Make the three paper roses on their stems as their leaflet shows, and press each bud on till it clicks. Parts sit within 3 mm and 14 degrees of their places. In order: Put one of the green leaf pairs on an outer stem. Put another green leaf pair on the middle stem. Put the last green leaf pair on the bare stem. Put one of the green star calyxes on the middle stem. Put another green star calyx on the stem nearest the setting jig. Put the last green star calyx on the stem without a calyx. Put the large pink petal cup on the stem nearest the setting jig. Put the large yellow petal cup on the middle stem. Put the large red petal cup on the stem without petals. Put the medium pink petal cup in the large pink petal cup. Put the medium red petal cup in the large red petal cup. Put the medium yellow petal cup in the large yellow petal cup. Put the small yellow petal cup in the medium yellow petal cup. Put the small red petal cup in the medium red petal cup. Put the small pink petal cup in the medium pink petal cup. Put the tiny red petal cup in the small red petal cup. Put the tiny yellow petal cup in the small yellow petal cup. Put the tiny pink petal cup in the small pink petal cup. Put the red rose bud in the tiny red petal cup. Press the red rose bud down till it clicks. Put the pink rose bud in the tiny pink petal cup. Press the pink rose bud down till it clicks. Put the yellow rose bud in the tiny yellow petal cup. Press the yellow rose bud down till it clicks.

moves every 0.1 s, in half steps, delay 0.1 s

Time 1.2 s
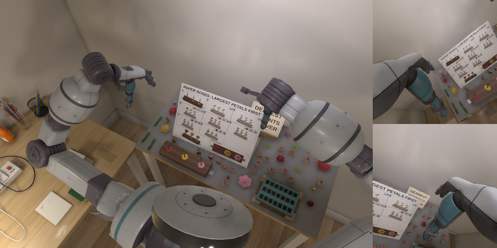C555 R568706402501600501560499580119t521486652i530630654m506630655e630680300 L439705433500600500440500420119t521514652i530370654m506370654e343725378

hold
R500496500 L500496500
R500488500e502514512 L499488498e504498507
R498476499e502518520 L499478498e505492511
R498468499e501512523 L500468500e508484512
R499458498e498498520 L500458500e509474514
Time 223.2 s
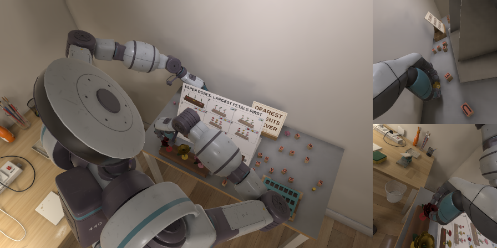C555 R459764414498600503422496563021t522537653i534581654m509577655e557746322 L492792499503600500401503515027t522465654i534418655m509418655e372681481

R500502500 L499512502
hold
L500502500
hold
hold
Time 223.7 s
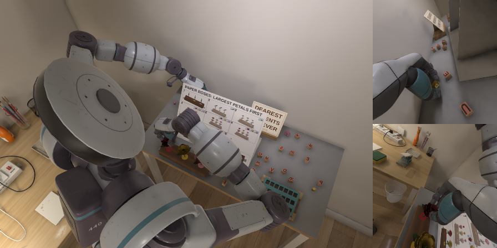C555 R459764414498600503422496563021t522537653i534581654m509577655e557746321 L491794499503600500401503515026t522465654i534419655m509419655e372682481

Rt500501500m500499500 Lt500496500i500504500m500504500
Rt500499500m500499500 Lt500494500i500505500m500506500
Ri500501500m500501500 Lt500498499i500502499m500501499
Rt500499500
Rt500499500i500502500m500502500 Li500499500
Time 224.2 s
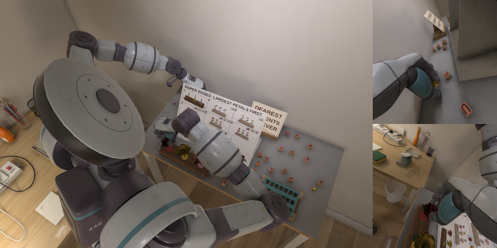C555 R459764414498600503422496563023t521536653i534581654m509578655e557746321 L491794499503600500401503515021t522463654i534423654m509421655e372682481

Rt500498500i500502500m500502500
Rt500497500i500502500m500503500
Rt500498500i500501500m500504500
Rm500504500
Rt500499500
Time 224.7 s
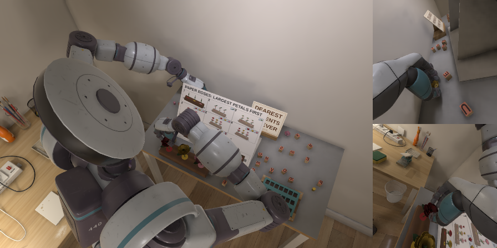C555 R459765413498600503422496563029t521534653i534583654m509582655e557746321 L491794499503600500401503515022t522463653i534421655m509420654e372682481

hold
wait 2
R500488500 L500494500
R503474499 L498484499
R513454500500504500500 L490470499500502500500
R529442501500508500500 L473462498500506500500
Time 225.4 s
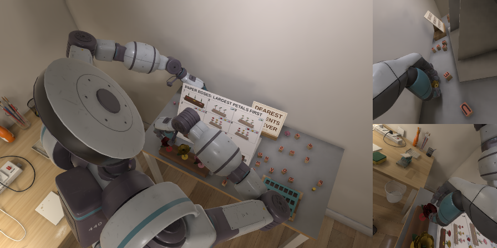C555 R459762413498600503422496563030t521533653i534583654m509584655e557745322 L491793499503600500401503515022t522463653i534421655m509420654e372682481

R563444501501512498500 L440460490500512500500e441482481
R591456497500514500500 L410462478500516500500e417480472
R614472490500518500500 L395464461500522500500e405480464
R623488482498522499500 L393468445497526501500
R628496480498526499500 L403462434497528501500
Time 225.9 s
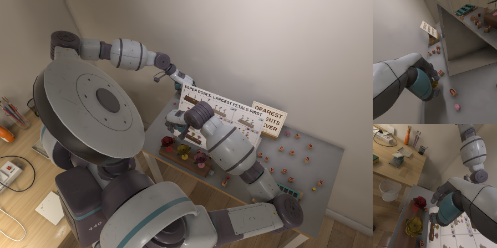C555 R476750413498600504430496571030t521533653i534583654m509584655e566738314 L475783495503600500403503526022t522463653i534421655m509420654e355677476

R627502477498526499500 L413462424497530501500
R623510470498528499500 L429460413497532501500
R622512465499528497500 L444458405497532501500
R620514460499530497500 L464456396497534501500
R618514458499530497500 L478458390497534501500
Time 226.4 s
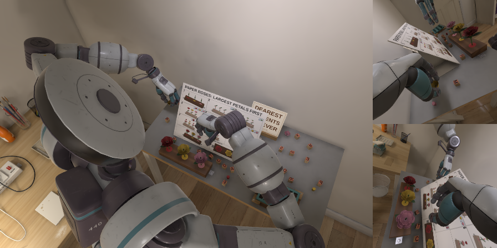C555 R508751406499600503448497586030t521533653i534583654m509584655e574733288 L455773475503600499413503550022t522463653i534421655m509420654e334674464

R614516452500530500500 L498462386497534501500
R612516449500532500500e502466394 L515470385497534503500
R611516449499532497500e498464401 L532480384497534503500
R611516453499530497500 L544486386497532501500
R608518465498530499500 L552492388497532501500
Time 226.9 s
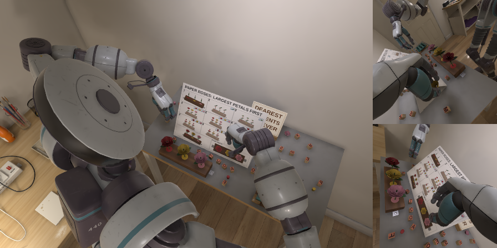C555 R538754394500600503474497596030t521533653i534583654m509584655e575725261 L455764446502600498432503573022t522463653i534421655m509420654e334674464

R610516478498530499500 L556494390497530501500e594510555
R611514495498528499500 L558488390498528499500e605504554
R612514510501528498500 L557484392498526499500
R611516527501528498500 L553484397498522499500
R611518541499528497500 L545488409498516499500
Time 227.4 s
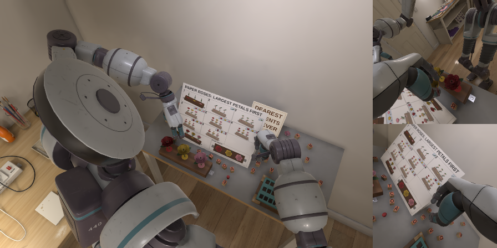C555 R566758389500600502499498600030t521533653i534583654m509584655e575721250 L469761418501600498453503588022t522463653i534421655m509420654e359676477

R607520559499528497500 L530500438498510499500
R601522572501528498500e511516573 L517512466498506499500e544504512
R594526582501528498500 L506514487
R588532587501526498500 L501512498
R577544589499522496500
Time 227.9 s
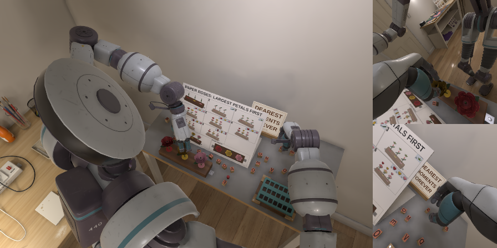C555 R594764404500600501524499597030t521533653i534583654m509584655e577725265 L477762403500600497461503592022t522463653i534421655m509420654e376678483

R568554589499520496500
R552562575501518496500
R535566555501514496500
R515558532501508496500
R505542516501504496500
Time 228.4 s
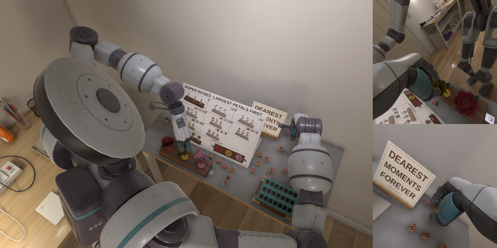C555 R610778423499600500540500592030t521533653i534583654m509584655e575732288 L477763403501600497461503592022t522463653i534421655m509420654e376678483

R499528504
R497516501e498502499
R497508501e501498498
R499502502
hold
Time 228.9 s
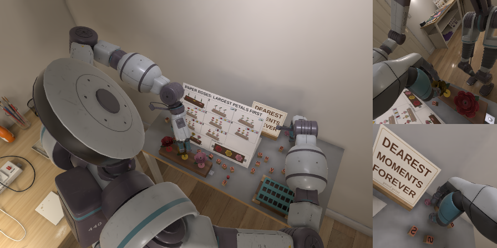C555 R611784425501600500542499591030t521533653i534583654m509584655e573734290 L477763403501600497461503592022t522463653i534421655m509420654e376678483

hold
hold
hold
R498504508t500501500i500499500m500497499 L501504498
R494508513t500505500i500495500m500494499 L501508498
R493514517 L500510500
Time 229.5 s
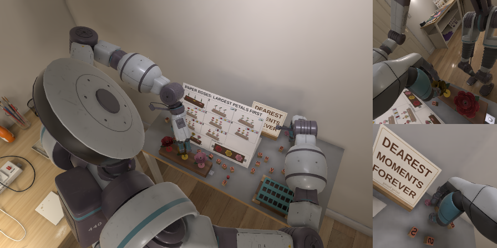C555 R610785426501600500542499591029t521533653i534583654m509582654e573734290 L477763403501600497461503592022t522463653i534421655m509420654e376678483

R494518513500502500500t500504500i500495500m500496500 L500510500
R496522507t501500500i499500500m500500501 L500508500
R499522502t500499500i499500500m500500501 L500506500
R500518500t500501500i500499500m500499500 L500504500
R500514500t500501500i500499500
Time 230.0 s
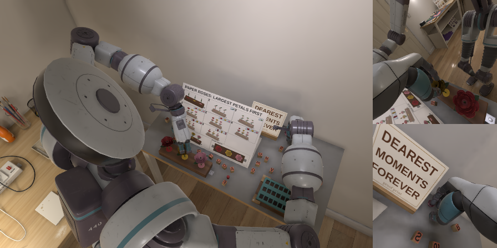C555 R609790428501600500542499591021t522537653i533579655m509578655e571736293 L477765403501600497461503592022t522463653i534421655m509420654e377679483

hold
hold
Rt500501500
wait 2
R499500497
R496500492
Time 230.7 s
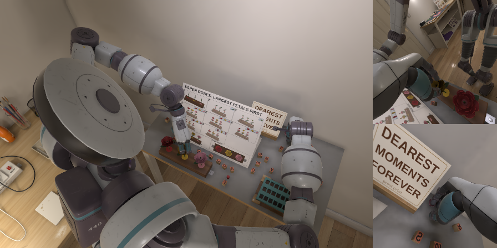C555 R609791428501600500542499591018t522539653i533578655m509577655e571737293 L477766403501600497461503592022t522463653i534421655m509420654e377679483

R495502488 Lt500501500i500499500m500499500
R496502486
R494500486 Lt500502500i500498500m500498500
R495498484 Lt500501500
R495500484 Li500497500
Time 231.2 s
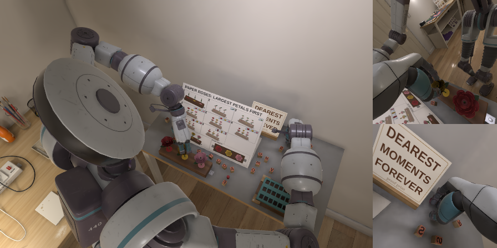C555 R608791425501600501543499591018t522539653i533578655m509577655e571737290 L477766403501600497461503592025t522464653i534420655m509419654e377679483

R494500486 Lt500501500i500498500
R495500488
R497500489
R499500491
hold
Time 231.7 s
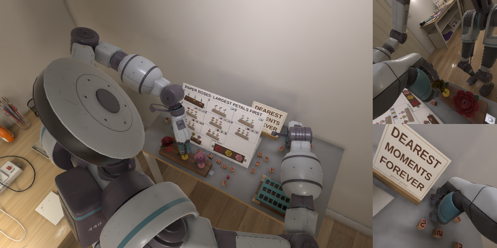C555 R607791421501600500542499591018t522539653i533578655m509577655e571737286 L477766403501600497461503592027t522465653i534418655m509418654e377679483

R500494500
R501488503
R501478503
R501474504
R498478512502504501500
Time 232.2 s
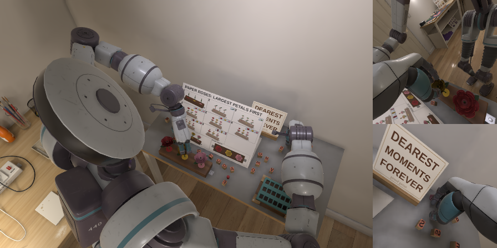C555 R607788421501600500542499591018t522539653i533578655m509577655e571737286 L477766403501600497461503592027t522465653i534418655m509418654e377679483

R496488520504506499500
R494498525505508497500
R496500526503510497500e496504520
R498502518
R500500508
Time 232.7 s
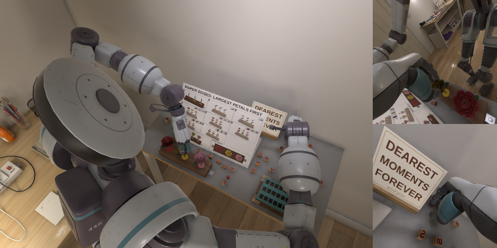C555 R606786427502600503548496588018t522539653i533578655m509577654e571737289 L477766403501600497461503592027t522465653i534418655m509418654e377679483

hold
hold
hold
hold
R504502501500498500500
R510504501499496502500
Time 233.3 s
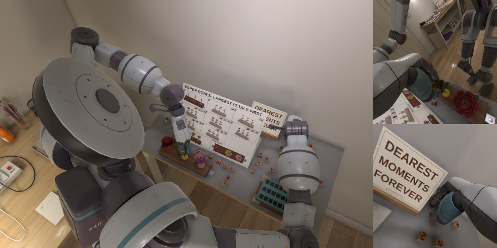C555 R606786427503600503548496588018t522539653i533578655m509577655e571737290 L477766403501600497461503592027t522465653i534418655m509418654e377679483

R512506502497494501500
R514506502497492501500
R511510504497492501500
R510516503497494501500
R504522501
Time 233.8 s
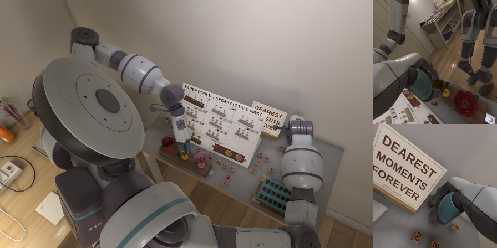C555 R609788428501600501543498590018t522539653i533578655m509577655e572736292 L477766403501600497461503592027t522465653i534418655m509418654e377679483

R501522498
R500518500
R500512500
hold
hold
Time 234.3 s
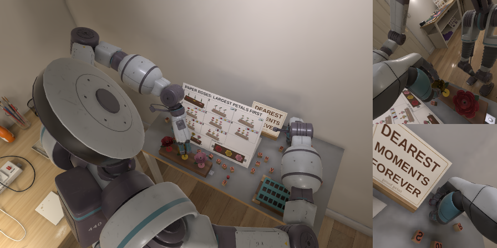C555 R610792428501600501542499591018t522539653i533578655m509577654e571737293 L477766403501600497461503592027t522465653i534418655m509418654e377679483

hold
hold
hold
R499502497
R497502495
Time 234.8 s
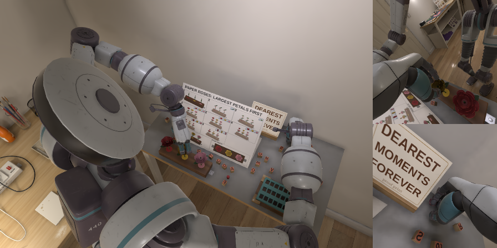C555 R609792428501600501542499591018t522539653i533578655m509577654e571737293 L477766403501600497461503592027t522465653i534418655m509418654e377679483

R497502491
R497500489i500499500
R495500488
R494502486
R494502486
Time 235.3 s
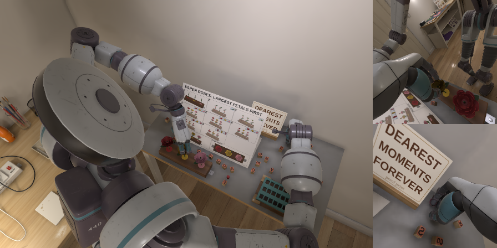C555 R608792425501600501542499591018t522539653i533577655m509577654e571737290 L477766403501600497461503592027t522465653i534418655m509418654e377679483

R496500486
R495502488i501500500
R495502488
R495502490
R496502492
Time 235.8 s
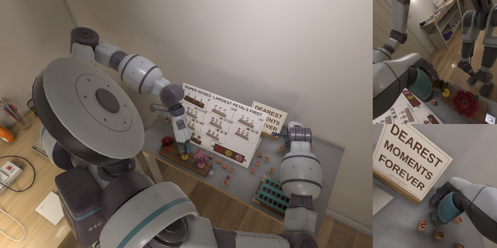C555 R607792422501600501542498591018t522539653i534578655m509577654e571738286 L477766403501600497461503592027t522465653i534418655m509418654e377679483

R499502496
hold
Ri499498500
hold
hold
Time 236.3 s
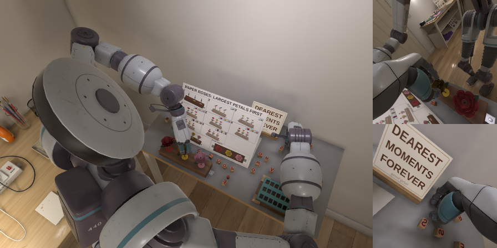C555 R607792422501600501542498591018t522539653i534578655m509577654e570738285 L476766403501600497461503592027t522465653i534418655m509418654e377679483

Ri499498499
hold
R503498499
R502492501
R500484500
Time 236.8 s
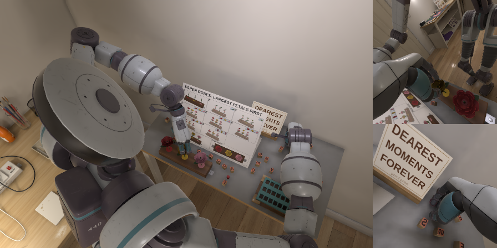C555 R607792421501600501542499591017t522539653i533576654m509577654e571738285 L477766403501600497461503592027t522465653i534418655m509418654e377679483

R499478502i501501500
R499476504
R500476508
R498484518500504500500
R496490526503510499500
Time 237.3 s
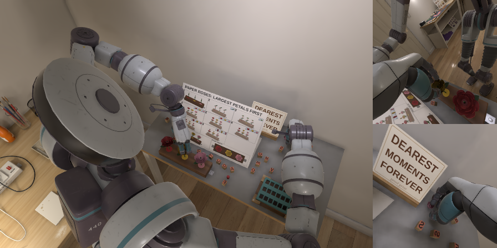C555 R607787422501600501543499590018t522539653i534577654m509577654e572736286 L477766403501600497461503592027t522465653i534418655m509418654e377679483

R496498526503510499500
R496500520503508499500
R498502512
hold
hold
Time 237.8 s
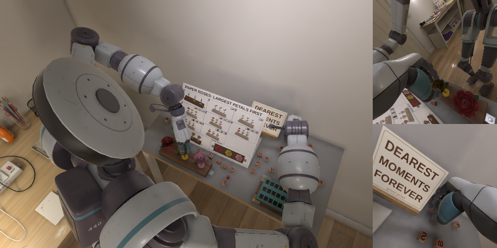C555 R606786428502600503548497587018t522539653i534577654m509577654e570738290 L476766403501600497461503592027t522465653i534418655m509418654e377679483

hold
hold
Rt500496500i500504500m500504500
Rt500495500i500505500m500505500
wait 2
R501504498t500499500e504496495
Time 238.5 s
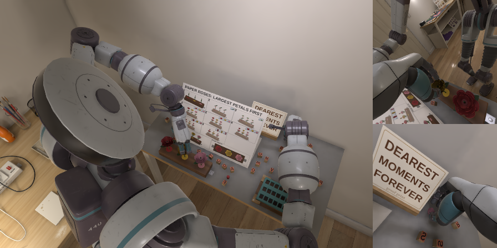C555 R606786427502600503548497588026t522535653i534582654m509581654e570738290 L477766403501600497461503592027t522465653i534418655m509418654e377679483

R501514496
R503522497502498501500
R503526499
R500524500
R498518499
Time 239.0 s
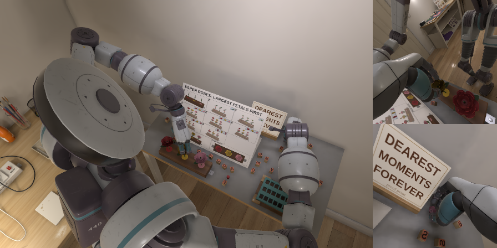C555 R607790427502600504547496588028t522534653i534582654m509582655e570738290 L477766403501600497461503592027t522465653i534418655m509418654e377679483

R500510500
hold
hold
hold
Rt500503500i500498500m500497500
Rt500505500i500496500m500495500
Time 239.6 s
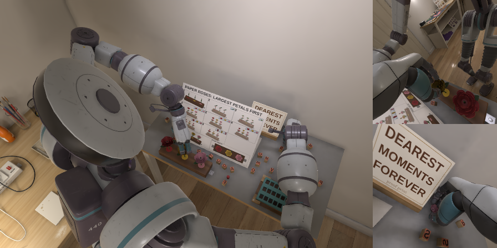C555 R606793427502600504547496588028t522534653i534582654m509582655e569739290 L477766403501600497461503592027t522465653i534418655m509418654e377679483

Rm500495500
Rt500504500i500496500m500496500
Rt499500500i499500500m500499500
hold
Rm500500499
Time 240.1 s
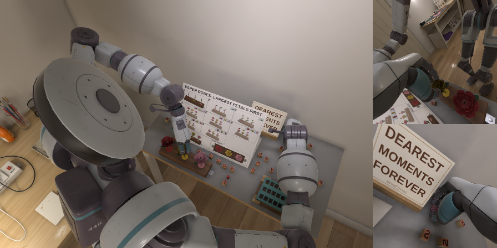C555 R606792427502600504547496588021t521537653i534578654m509578655e569739290 L477766403501600497461503592027t522465653i534418655m509418654e377679483

Rt500501499i500501500
hold
hold
hold
R500492500 L500488500
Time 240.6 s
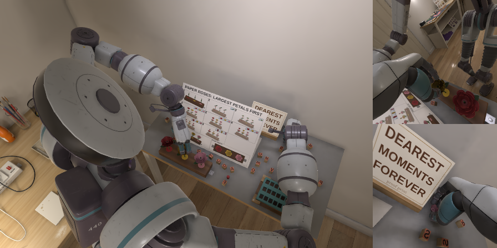C555 R606793427502600504547496588021t521537653i533580654m509578654e569739290 L477766403501600497461503592027t522465653i534418655m509418654e377679483

R500482500 L499478504500498500500
R501462498 L494474525501488498500
R497448495 L489478549500478500500
R488428484t501500500 L479488573500466500500
R479418473e520470471 L474498588502456501500
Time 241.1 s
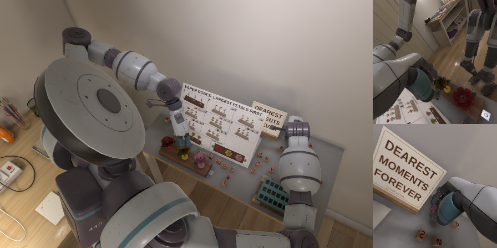C555 R606784426502600504548496588022t521537653i533580654m509578654e571737289 L475760410501600497452503587027t522465653i534418655m509418654e369677481

R470416457e521468454 L469506591502450501500
R462420442 L468508587502446501500
R447432422t500501500 L466512580502444501500
R436438411 L463512576502444501500
R423450404 L459514571502442501500
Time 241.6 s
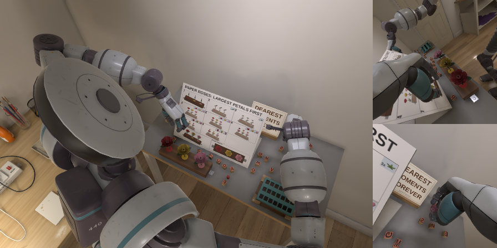C555 R596764412503600504548495588022t522537653i533580654m509578654e575731275 L467762432502600498417502556027t522465653i534418655m509418654e343675470

R415462404 L454516567502442501500
R405474409497494501500e492476412 L448516559502440501500
R404482417497488501500e492472420 L445516554502440501500e426494437
R407490437497480501500e493476437 L446516550503442499500
R413496458497472503500 L454516553503446499500
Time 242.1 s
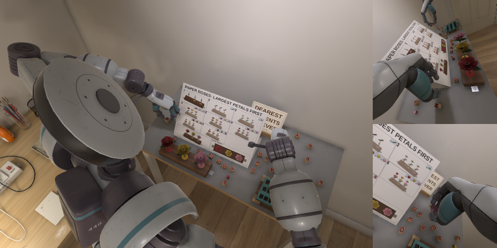C555 R574756389504600504543494590022t522537653i533580654m509578654e573726252 L454766448501600499400501507027t522465653i534418655m509418654e324673455

R419500483497466503500 L470516562502444501500
R426502502499462504500 L487516574501442503500
R428504521499456502500 L502516580501442503500
R428506534499450502500 L512516581501442503500
R423504539499444502500t499500500 L522516582502442501500
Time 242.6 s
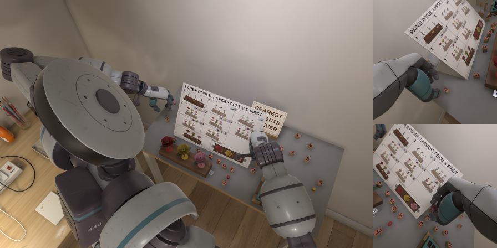C555 R554756388502600504511496599022t522537653i533580654m509578654e572724248 L449771465501600499409500458027t522465653i534418655m509418654e318673450

R418504533499442502500 L530516583502444501500
R414504525499440502500 L534522584502446501500
R412504518499440502500t500501500 L537530581502448501500
R408504511499440502500 L538540571502454501500
R406504504499440502500 L534548557504464501500
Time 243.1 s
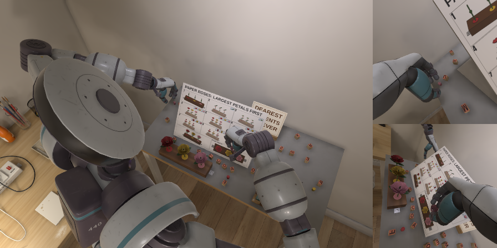C555 R532757394501600504461497592022t521537653i533580654m509578654e575727262 L456777487501600499440499420027t522465653i534418655m509418654e332675462

R401506496499444502500 L523546534504476501500e565502541
R396506490499448502500 L510536514502486501500
R393506485499458502500e496516551 L503522503
R399508481499470502500 L499516497
R426512483499482502500
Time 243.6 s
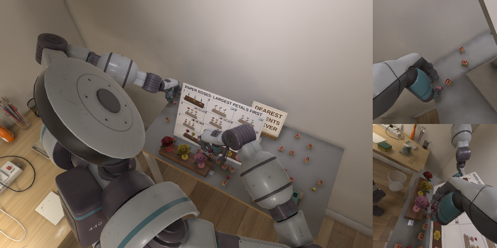C555 R507759392500600503425498566022t521537653i533580654m509578654e575730275 L459786493500600500453500412027t522465653i534418655m509418654e345675471

R454514487 L503502499
R479514493
R492512498
R500508500
hold
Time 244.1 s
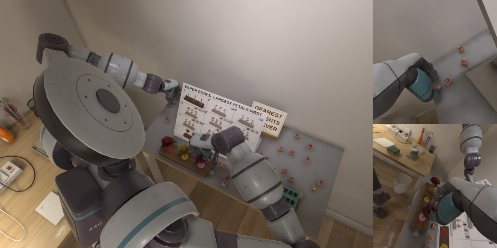C555 R498762390499600503422497562022t521537653i533580654m509578654e573734279 L459786493500600500453500412027t522465653i534418655m509418654e346676471

R500500500
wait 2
R500502500
R499506502
R499508502
R500508500
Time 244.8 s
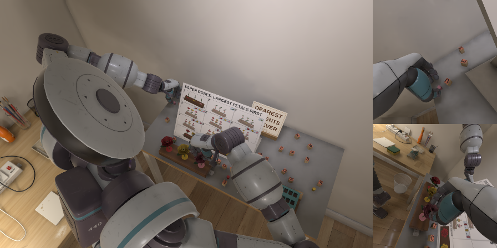C555 R498763390499600503422497562022t521537653i533580654m509578654e573734278 L459786493500600500453500412027t522465653i534418655m509418654e346676471

R500508500
R500508500
R500506500
hold
hold
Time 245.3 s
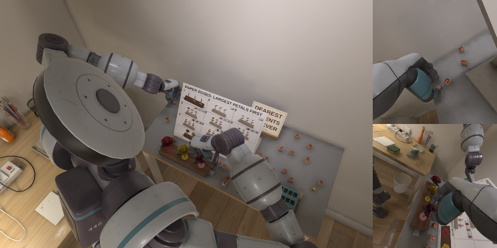C555 R498764390499600503422497562022t521537653i533580654m509578654e572735278 L459786493500600500453500412027t522465653i534418655m509418654e346676471

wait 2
Rt500501500
Rt500499500i500501500m500501500
hold
Rt500498500i500502500m500502500
Ri500501500m500502500
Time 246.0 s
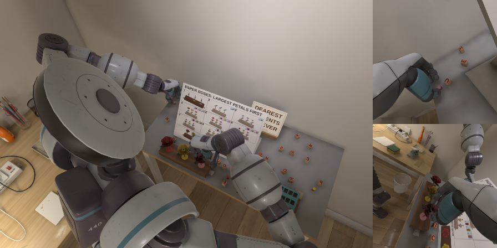C555 R498765390499600503422497562023t521536653i533581654m509579654e572735278 L459786493500600500453500412027t522465653i534418655m509418654e346676471

Rm500503500
Rt500499500m500502500
R500494500
R500484500
R512476495500498500500
R531474487
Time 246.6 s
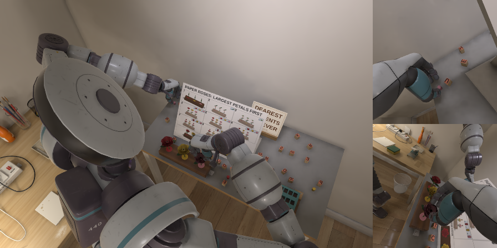C555 R498763390499600503422497562027t521535653i533582654m509582654e573735278 L459786493500600500453500412027t522465653i534418655m509418654e346676471

R560488475498494499500
R588514461498492499500
R603542453496490499500
R603562453497488497500
R588576461497488497500
